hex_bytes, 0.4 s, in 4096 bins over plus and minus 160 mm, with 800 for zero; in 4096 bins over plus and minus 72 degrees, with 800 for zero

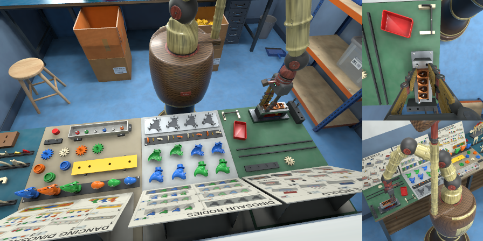R 452 705 581, 0 100 0, -14 0 99, 33. Base. Camera 800, 2 83 56, 100 -2 0

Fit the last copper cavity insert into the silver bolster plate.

800800800800800800A24800800800
